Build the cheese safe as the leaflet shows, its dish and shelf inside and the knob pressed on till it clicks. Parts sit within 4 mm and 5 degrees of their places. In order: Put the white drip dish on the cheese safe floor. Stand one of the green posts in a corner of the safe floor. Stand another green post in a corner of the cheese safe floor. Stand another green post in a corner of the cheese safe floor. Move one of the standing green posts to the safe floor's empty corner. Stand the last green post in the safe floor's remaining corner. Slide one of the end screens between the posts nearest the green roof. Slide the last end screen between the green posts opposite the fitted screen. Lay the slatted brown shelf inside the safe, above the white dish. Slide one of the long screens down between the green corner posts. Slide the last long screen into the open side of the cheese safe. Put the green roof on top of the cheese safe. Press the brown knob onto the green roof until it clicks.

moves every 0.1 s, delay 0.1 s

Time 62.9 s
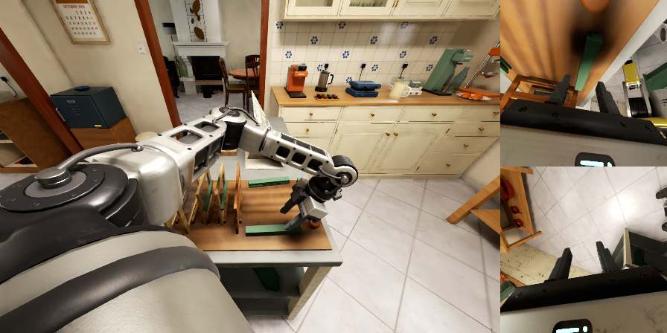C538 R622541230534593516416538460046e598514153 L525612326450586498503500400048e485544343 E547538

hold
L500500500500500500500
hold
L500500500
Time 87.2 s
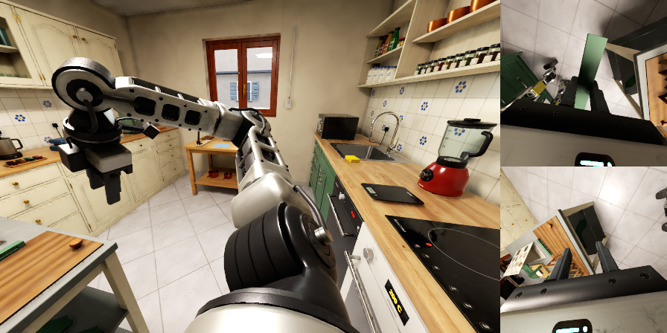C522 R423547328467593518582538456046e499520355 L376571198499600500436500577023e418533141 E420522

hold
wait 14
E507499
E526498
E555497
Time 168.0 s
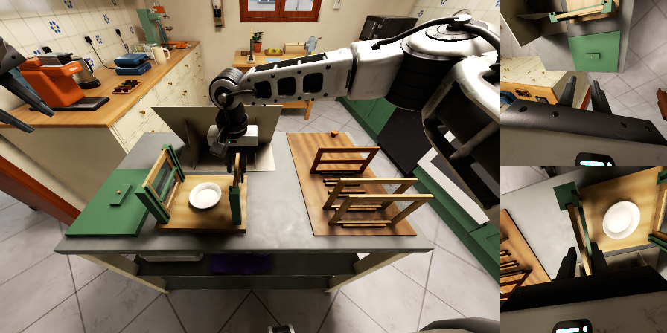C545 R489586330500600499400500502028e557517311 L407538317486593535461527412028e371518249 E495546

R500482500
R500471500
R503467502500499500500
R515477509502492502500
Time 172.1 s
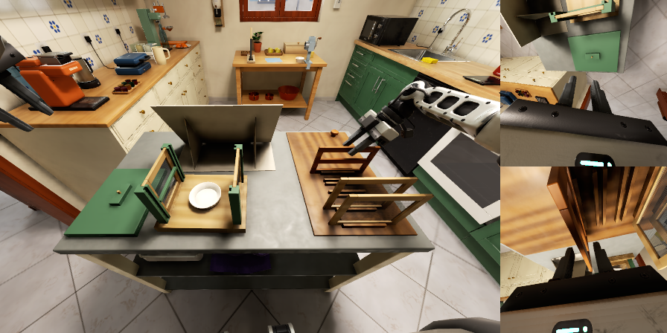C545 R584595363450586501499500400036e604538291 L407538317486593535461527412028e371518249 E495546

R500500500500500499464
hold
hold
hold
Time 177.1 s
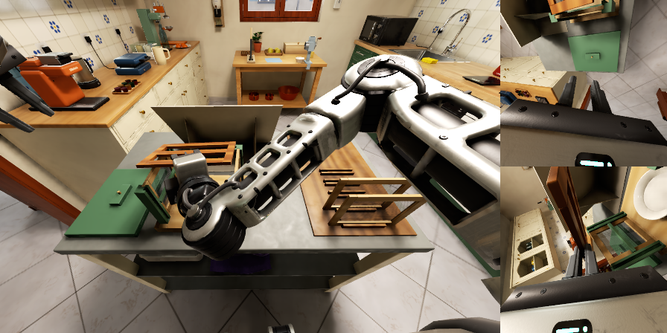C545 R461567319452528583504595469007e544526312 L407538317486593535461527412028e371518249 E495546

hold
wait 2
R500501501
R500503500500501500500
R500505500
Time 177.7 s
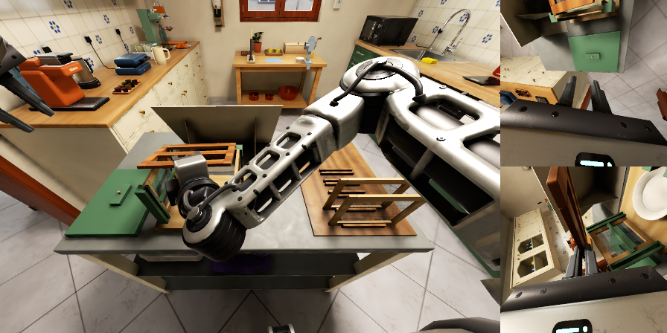C545 R461568319452528583503595469007e543527312 L407538317486593535461527412028e371518249 E495546

R499505499
R499505500
R500504500
R499503500
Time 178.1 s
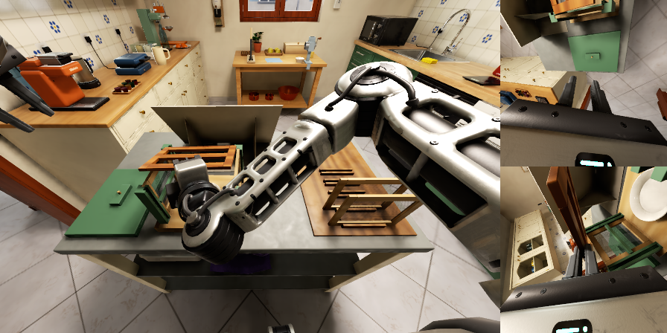C545 R461570319453529583503595469007e542528312 L407538317486593535461527412028e371518249 E495546

R498502499
R498502499
R499503499500501501500
R500504500500501502500
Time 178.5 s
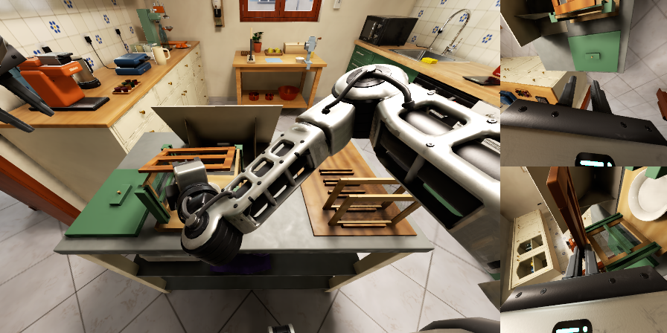C545 R460571319453529583503595469007e542529311 L407538317486593535461527412028e371518249 E495546

R500504500500501503500
hold
R500501500
hold
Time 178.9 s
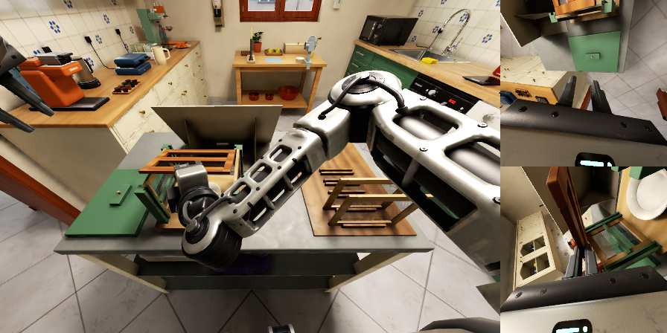C545 R460572319453527584500595469007e541531311 L407538317486593535461527412028e371518249 E495546

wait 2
R501504499
R501509499501500501500
R501515500
R500518500
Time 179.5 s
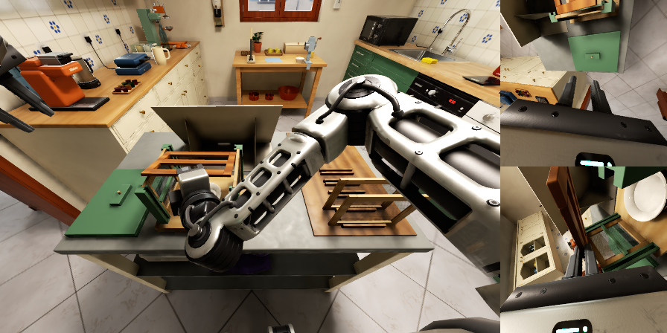C545 R460575319453526584499595470007e540532311 L407538317486593535461527412028e371518249 E495546

R500519499
R501518499501500500500
R501517498505499500500
R500516498508500500500
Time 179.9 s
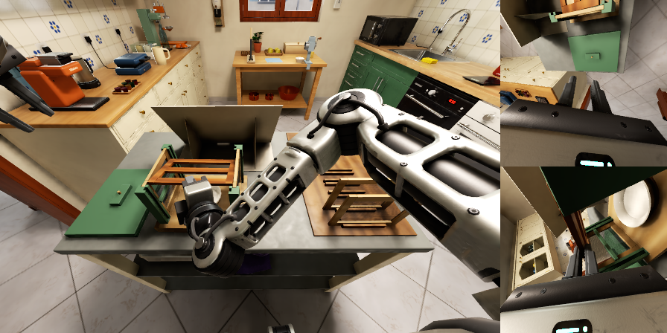C545 R460583319453525584499596471007e539537311 L407538317486593535461527412028e371518249 E495546

R500517498510500500500
R500517499511500500500
R500518499512500500500e492525493
R500518500511500500500e498529493
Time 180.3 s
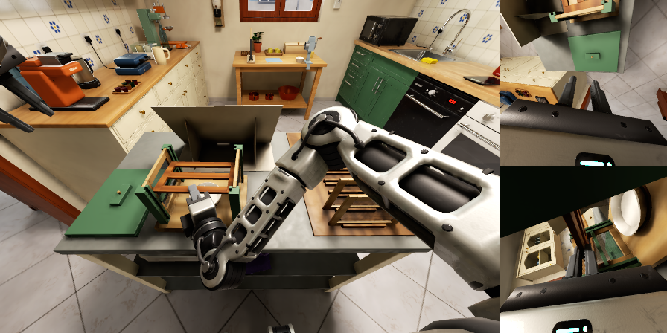C545 R460591318452512587499599486007e534543309 L407538317486593535461527412028e371518249 E495546

R500516500510500500500e502529493
R500513500508500499500e503525493
R500510500505500499500e505519495
R500507500e505513496
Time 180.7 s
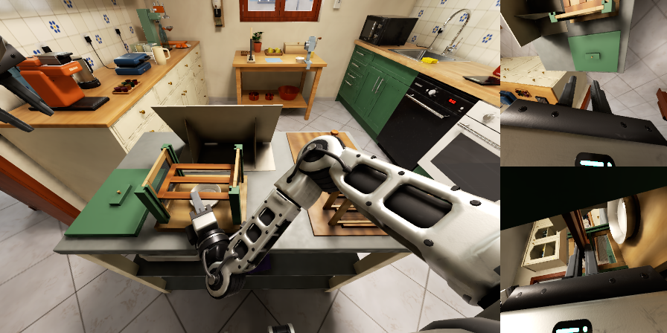C545 R460597318453500588500600500007e534555306 L407538317486593535461527412028e371518249 E495546

Re505508498
hold
hold
hold
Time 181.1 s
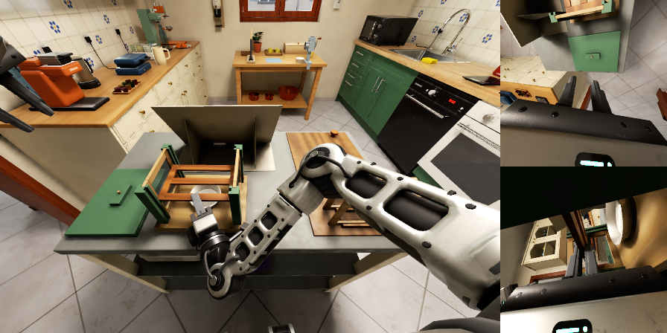C545 R460598318453499588500600501007e536559305 L407538317486593535461527412028e371518249 E495546

R501502500500500500521
hold
R500500500
hold
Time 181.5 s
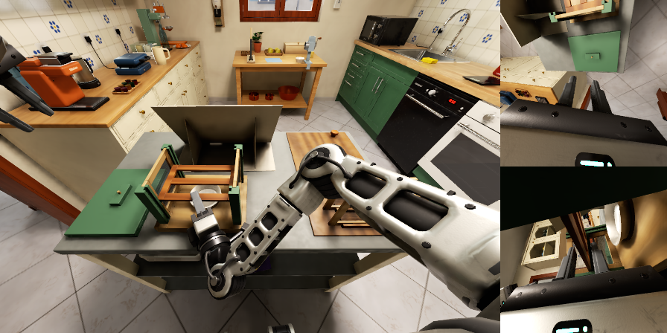C545 R460599318453499588500600501028e536559305 L407538317486593535461527412028e371518249 E495546

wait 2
R503500495
R506500488e504507498
R510501481e511517495
R512500479e511517495
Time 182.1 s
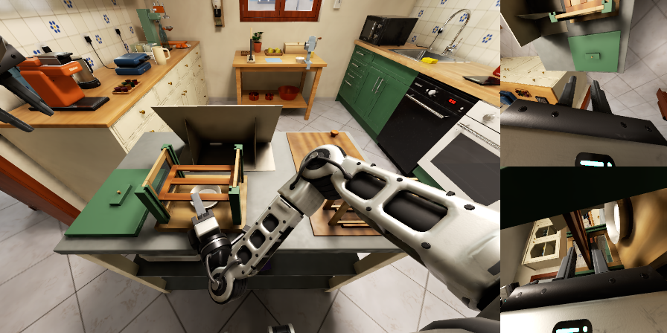C545 R462599315452499588500600501028e536560304 L407538317486593535461527412028e371518249 E495546

R510500484
R504500492
R501500497
R500500499
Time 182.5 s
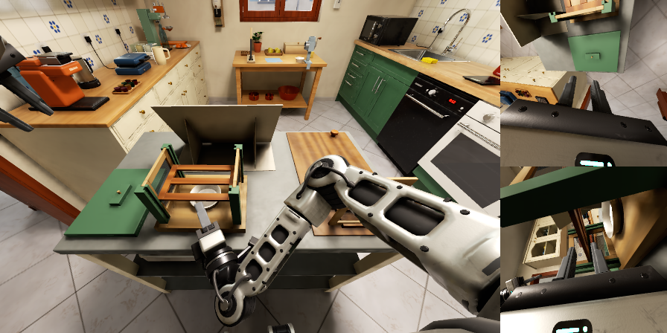C545 R465598309453499588500600501028e539565303 L407538317486593535461527412028e371518249 E495546

hold
hold
R500490500
R501479501
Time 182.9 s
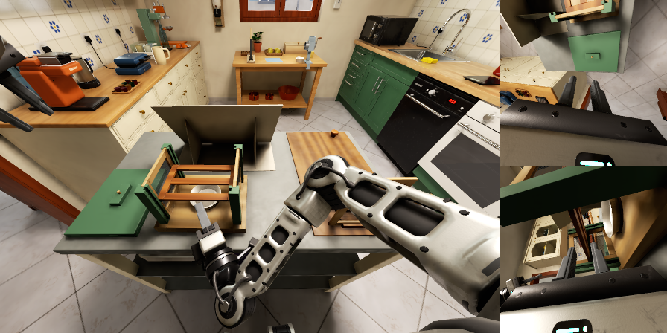C545 R465598309452499588500600501028e539565303 L407538317486593535461527412028e371518249 E495546

R503468503499501500500
R505460506499502500500
R511454511498504499500
R518454517497506499500
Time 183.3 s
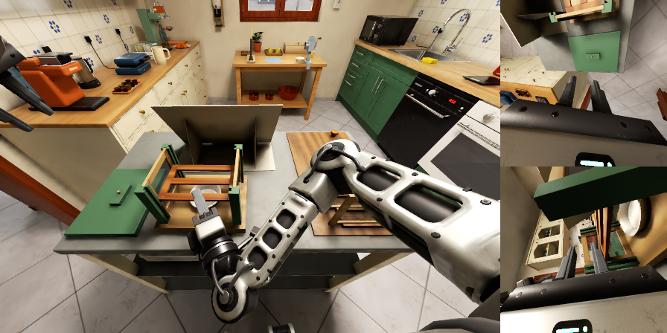C545 R467583310454501589500600499028e541558306 L407538317486593535461527412028e371518249 E495546

R528462525496509499500
R536472531495512499500
R542482534494514499500
R546490535494515500500e534476502
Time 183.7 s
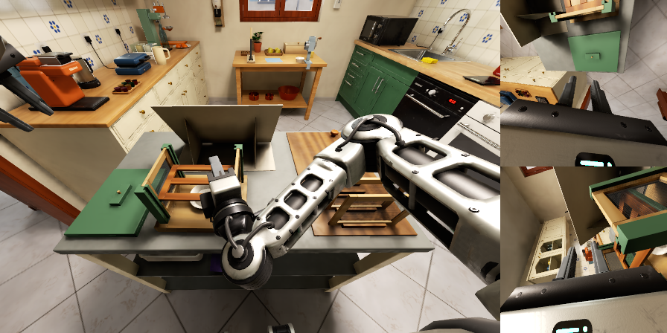C545 R480568322468508594501600492028e553547311 L407538317486593535461527412028e371518249 E495546

R549496534494517501500e530469502
R550500532494517502500e531476498
R551502529494518503500e536492494
R553502527494518504500
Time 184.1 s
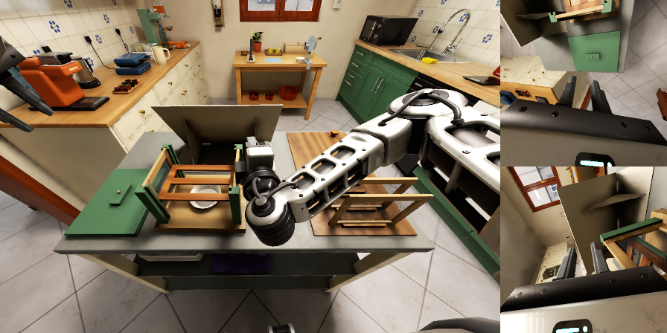C545 R502567336491517598496598483028e568537311 L407538317486593535461528412028e371518249 E495546

R555503524494519505500
R555503522494519506500
R556503519495520507500
R557503517496520508500
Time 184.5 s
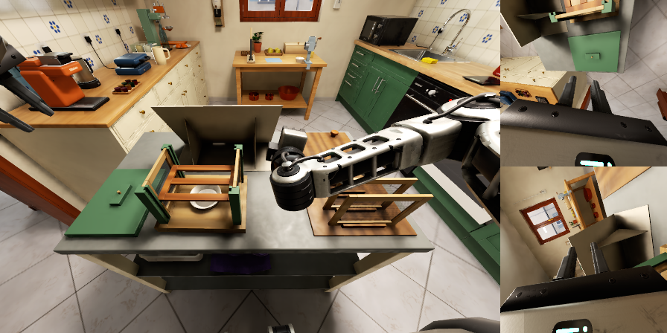C545 R526568346517526595482596477028e584537305 L407538317486593535461527412028e371518249 E495546

R558502514496521509500
R558502511496522510500
R559501507497523511500
R559501504497524512500
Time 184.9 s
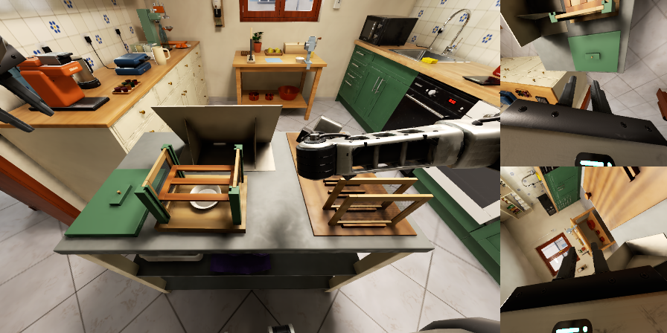C545 R551569351541536584462590480028e597537297 L407538317486593535461527412028e371518249 E495546

R558502501498525513500
R556502498498525514500
R554502495499525515500
R551503492499526516500
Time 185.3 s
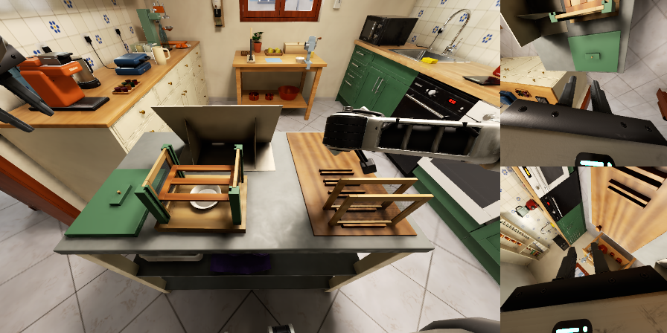C545 R576570351560549563440580496028e608537288 L407538317486593535461527412028e371518249 E495546

R546504489499526516500
R542504487500525516500
R538505486501525516500
R534505485501525516500
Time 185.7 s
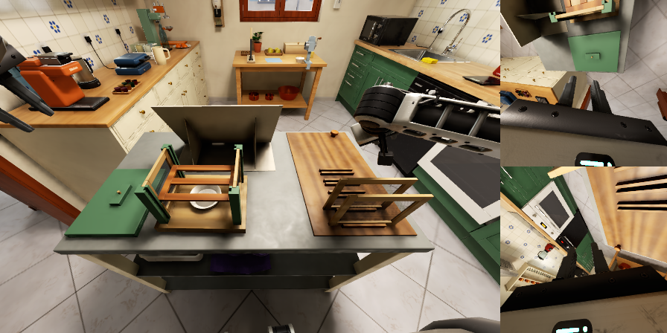C545 R596572345566565538425563523028e614536279 L407538317486593535461527412028e371518249 E495546

R529506484500525517500
R525507483500525517500
R521507482501525517500
R518507482502524517508
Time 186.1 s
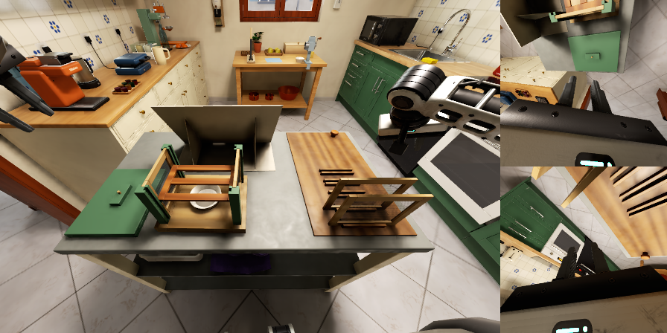C545 R608574338557581515426543552028e618535273 L407538317486593535461527412028e371518249 E495546

R514507482501524517500
R509506481501524518500
R504505481501524519500
R499505480501523519500
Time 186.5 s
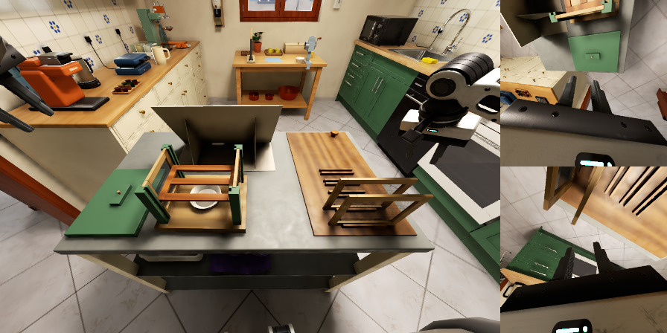C545 R613577330536593500441523578036e622534266 L407538317486593535461527412028e371518249 E495546

R493503480501522519500
R487501479501522520500
R480498477501522521500
R473495477501521521500
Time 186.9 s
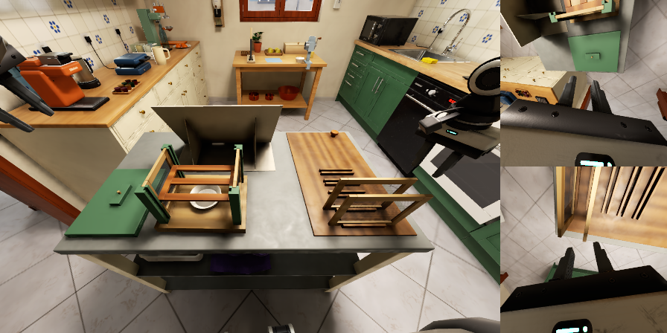C545 R609578321506600494467507594036e625533257 L407538317486593535461527412028e371518249 E495546

R465492477500520522500
R460491478500519522500
R462498482500514518500
R468507487500509513500
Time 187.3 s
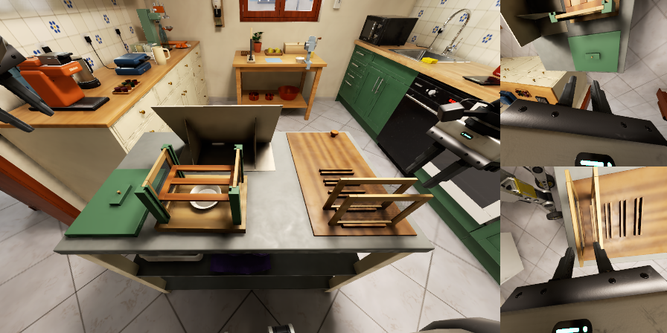C545 R594575312474596499495500600036e627529244 L407538317486593535461527412028e371518249 E495546

R481512494500505507500
R492512498
hold
R500503500
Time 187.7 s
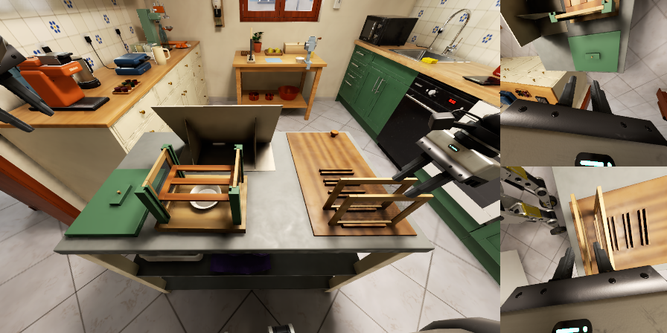C545 R586580309465594501501500600036e627528240 L407538317486593535461527412028e371518249 E495546

hold
R500500500
hold
R500499500
R500500499499499500500
R498505499
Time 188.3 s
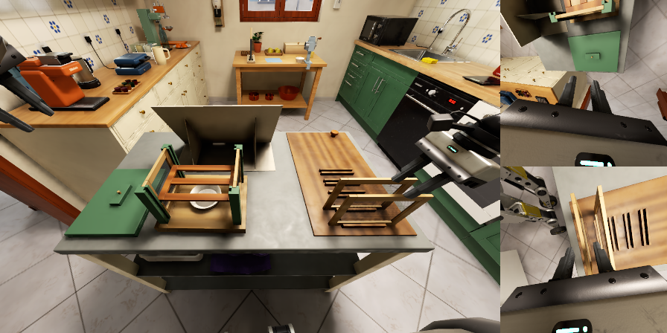C545 R587580309465594501501500600036e627528240 L407538317486593535461527412028e371518249 E495546

R497513500
R496520500
R495523500500500499500
R496519500
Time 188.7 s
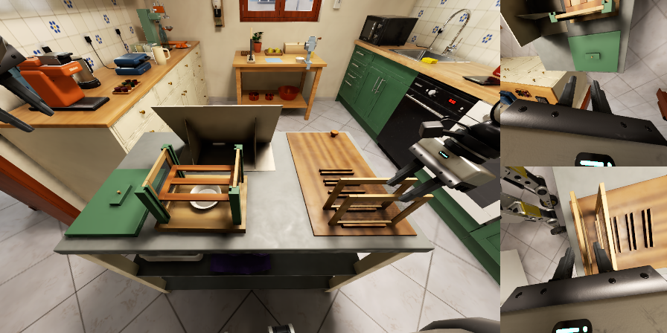C545 R585585309465594499500501600036e627528241 L407538317486593535461527412028e371518249 E495546

R497512500
R499506499
hold
R500500500
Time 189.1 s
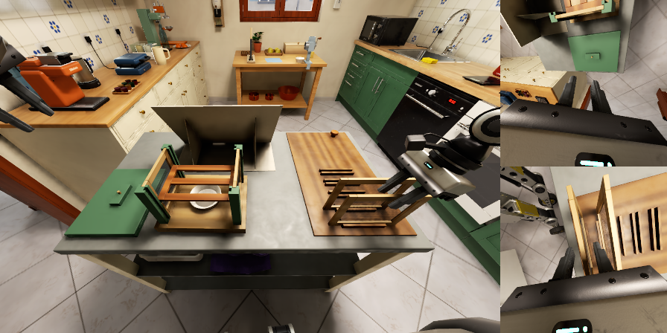C545 R584591309466594499500501600036e627529242 L407538317486593535461527412028e371518249 E495546

R500500501500500500464
hold
R500500500
hold
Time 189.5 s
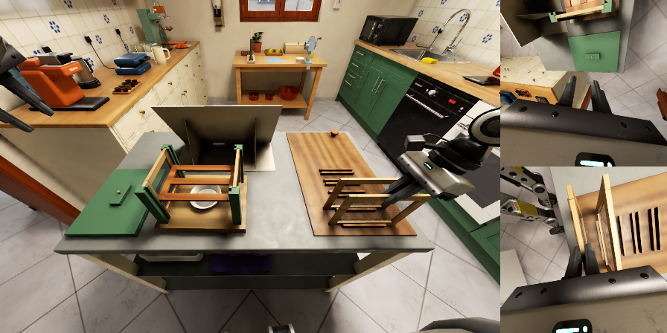C545 R584591309466594499500501600007e627529242 L407538317486593535461527412028e371518249 E495546

hold
hold
R500492500
R500482500
R498468501
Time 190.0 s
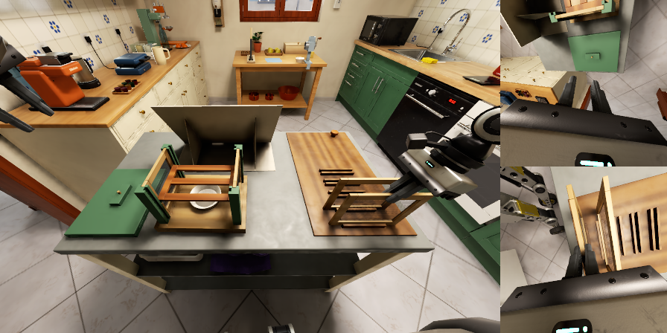C545 R584588309466594499500501600007e627529242 L407538317486593535461527412028e371518249 E495546

R495458501
R482456504
R468461508499499501500
R457468508
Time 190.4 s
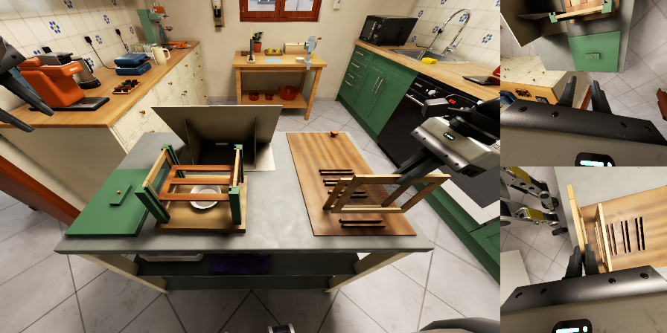C545 R579571310466594499500501600007e627529244 L407538317486593535461527412028e371518249 E495546

R453473506499499500500e491503541 Le500500499
R452476502499500499500
R452475498500501498500
R455472497502501498500
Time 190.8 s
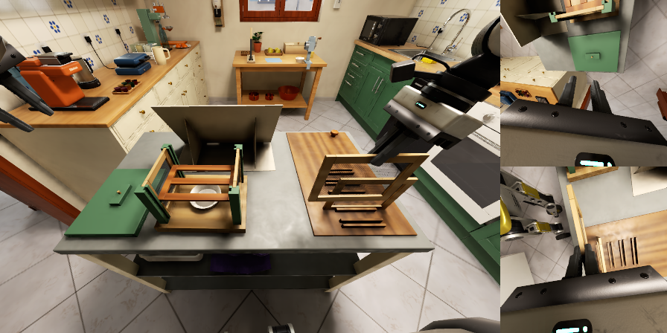C545 R559559312467594498499502600007e624531261 L407538317486593535461527412028e371518249 E495546

R458468499504501498500
R457470506505501498500
R453475512507500499500e470483541
R450481513507500500500
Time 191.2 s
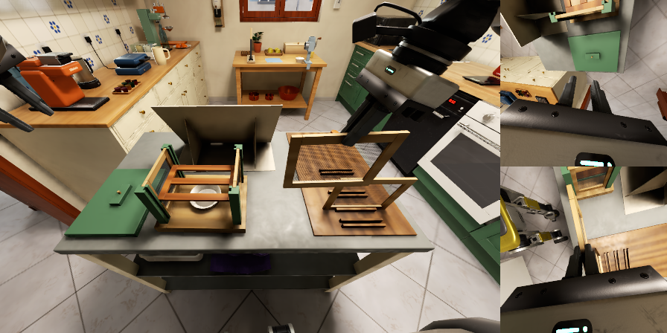C545 R540547314471596504500496600007e614527279 L407538317486593535461527412028e371518249 E495546

R448485510507500501500
R447489505506500501500
R446491501506500501500
R445492498506500502500
